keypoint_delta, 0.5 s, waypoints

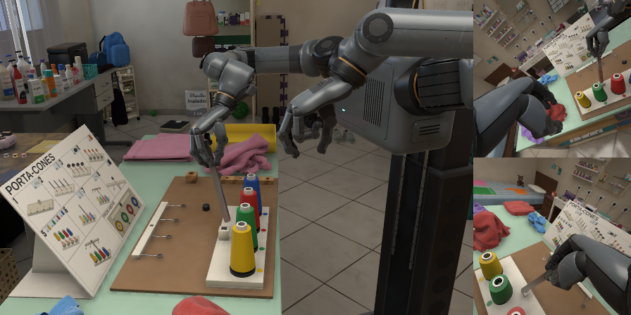R -70 396 967, 12 95 -27, -93 1 -37, 1, tips 18 37 123, 24 51 123, 6 58 125, -14 43 56. L 124 283 748, 0 100 0, 100 0 8, 34, tips 17 -21 124, 26 -72 124, 6 -73 125, -13 -40 66. Camera 623, -1 37 93, 100 3 0

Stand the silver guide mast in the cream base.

R500506501496500497504500500t502522490i499493498m500482490r500500500 L501500502499500499499499500t500500500i500500500m500500500r500500500
